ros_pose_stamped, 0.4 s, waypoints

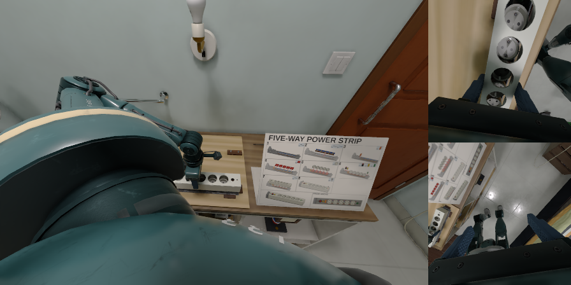R 368 -196 437, 0 0 -100, 0 -100 0, 110. L 247 340 79, 0 0 -100, -72 -69 0, 58. Base. Head 47 45. Camera 85 60 601, 48 52 -70, 73 -68 0
right_pose: {position: {x: 0.3676, y: -0.1955, z: 0.4373}, orientation: {x: -1.000, y: 0.000, z: 0.000, w: 0.000}}
right_gripper: {position: 0.1100}
left_pose: {position: {x: 0.2466, y: 0.3396, z: 0.0788}, orientation: {x: -0.919, y: 0.393, z: 0.002, w: 0.001}}
left_gripper: {position: 0.0577}
base: {forward: 0.0000, left: 0.0000, turn_left: 0.000}
head: {pan: 0.824, tilt: 0.778}

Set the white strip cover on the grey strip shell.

right_pose: {position: {x: 0.3675, y: -0.1956, z: 0.4373}, orientation: {x: -1.000, y: 0.000, z: 0.000, w: 0.000}}
left_pose: {position: {x: 0.2466, y: 0.3396, z: 0.0648}, orientation: {x: -0.920, y: 0.393, z: -0.003, w: 0.000}}
left_gripper: {position: 0.0477}
